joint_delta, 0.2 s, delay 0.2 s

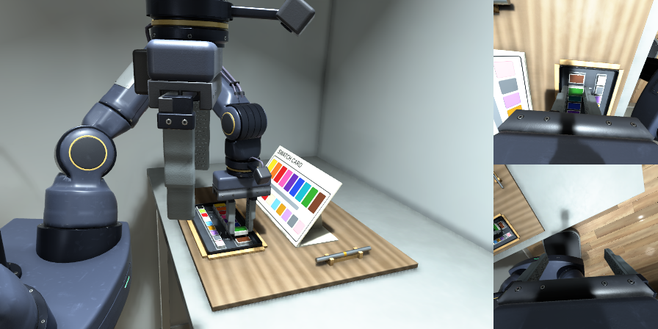R joints -36 -2 -14 97 -19 93 23, 340 -201 288, 0 0 -100, 0 -100 0, 110. L joints 29 34 51 117 -53 62 -17, 389 163 46, 0 0 -100, -94 -33 0, 29. Torso joints 431. Base. Camera 385 -518 406, 2 95 -31, 100 -1 4

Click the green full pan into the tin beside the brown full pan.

L493516483505480487513472 B500500500
